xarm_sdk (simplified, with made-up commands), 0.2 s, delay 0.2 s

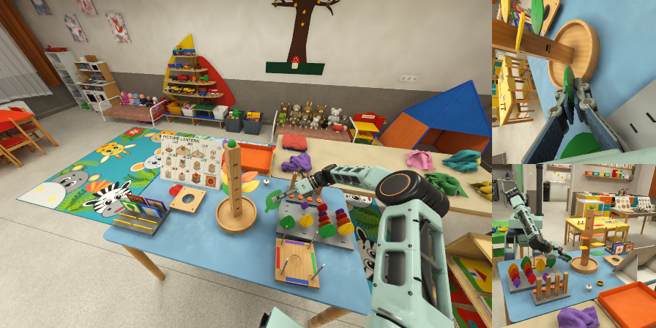R 506 322 137, -45 68 -58, 77 -3 -64, 3. Base. Camera -8 180 793, 65 40 -64, 52 -85 0
arm.set_servo_cartesian([506.3, 321.7, 137.2, -132.2, -30.4, 58.6])
arm.set_gripper_position(16)
base.move(0.0, 0.0, 0.0)

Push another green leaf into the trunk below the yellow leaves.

arm.set_servo_cartesian([518.7, 354.6, 139.3, -116.9, -22.2, 43.6])
arm.set_gripper_position(0)
